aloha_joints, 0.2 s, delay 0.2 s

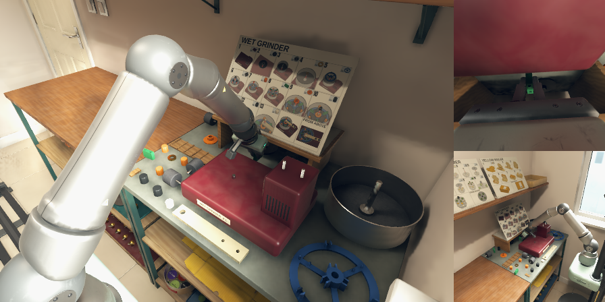R joints 0 42 5 94 -13 16 12, 707 38 917, 48 2 -88, -4 100 0, 13. Torso joints 535. Base. Camera 62 -350 1494, 62 50 -60, 63 -78 0
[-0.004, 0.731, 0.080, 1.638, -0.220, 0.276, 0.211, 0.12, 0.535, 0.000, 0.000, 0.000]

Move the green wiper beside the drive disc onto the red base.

[0.008, 0.642, 0.096, 1.686, -0.210, 0.320, 0.202, 0.06, 0.535, 0.000, 0.000, 0.000]
